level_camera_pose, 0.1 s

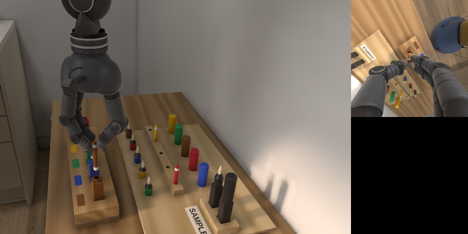R -135 332 505, 0 100 0, -96 0 28, 6, tips 0 -12 176, 15 11 178, -15 22 178. Camera 517, 3 47 88, 100 -6 0
R466583376500600500404500528006t500500500i500500500m500500500

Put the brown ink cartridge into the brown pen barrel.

R466584376500600500404500528000t500505498i500491497
